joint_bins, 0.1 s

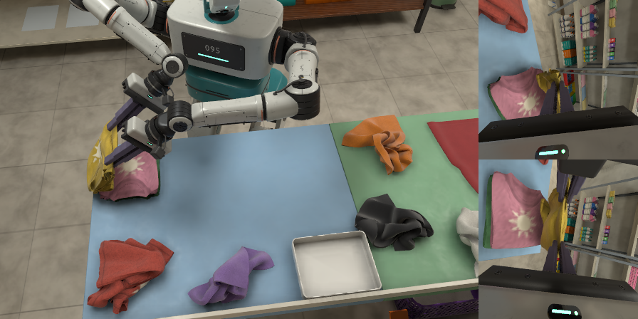R joints 136 14 -118 119 -92 98 -123, 459 -181 157, 56 -57 -60, 29 -54 79, 7. L joints 109 19 -101 86 -72 34 -88, 567 -124 156, 34 -71 -62, 29 -54 79, 8. Torso joints 210. Base. Camera 1108 460 1115, -56 -22 -80, -36 93 -1

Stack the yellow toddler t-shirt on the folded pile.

127 123 128 128 128 129 133 9 127 132 127 133 126 125 129 11 128 128 128 128
